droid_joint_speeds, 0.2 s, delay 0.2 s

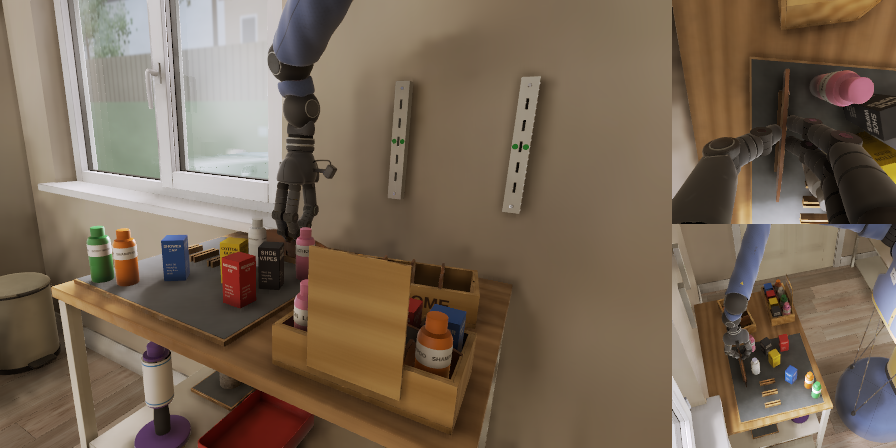R joints 108 16 -127 90 -58 19 -18, 827 -60 82, -3 0 -100, -100 -1 3, 2, tips 0 -14 177, 15 11 178, -15 11 179. Torso joints 631. Base. Camera 178 -525 300, 85 48 -24, 50 -87 4

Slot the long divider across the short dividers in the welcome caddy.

[0.04, 0.01, 0.02, 0.02, -0.03, 0.03, 0.00, 1.00, 0.000, 0.036, -0.023, 0.000, -0.028, -0.015, 0.000, -0.033, -0.019, 0.001, 0.000, 0.000, 0.00]
